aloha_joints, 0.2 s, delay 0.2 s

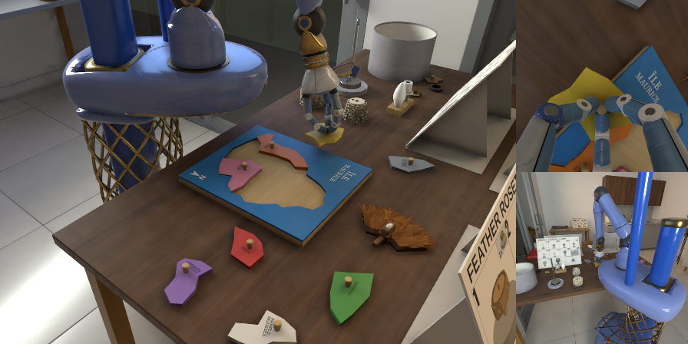R joints -12 33 -18 143 11 -10 87, 398 -78 83, 26 -21 -94, -20 -97 16, 8, tips 0 -12 146, 11 6 146, -9 6 146. Torso joints 591. Base. Camera 369 -1007 602, -13 80 -58, 99 15 0
[-0.205, 0.577, -0.314, 2.493, 0.184, -0.180, 1.523, 0.05, 0.000, -0.012, 0.146, 0.011, 0.006, 0.146, -0.009, 0.006, 0.146, 0.591, 0.000, 0.000, 0.000]

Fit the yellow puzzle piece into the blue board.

[-0.048, 0.584, -0.383, 2.501, 0.297, -0.124, 1.613, 0.00, 0.000, -0.003, 0.141, -0.003, -0.001, 0.138, 0.004, -0.001, 0.138, 0.591, 0.000, 0.000, 0.000]
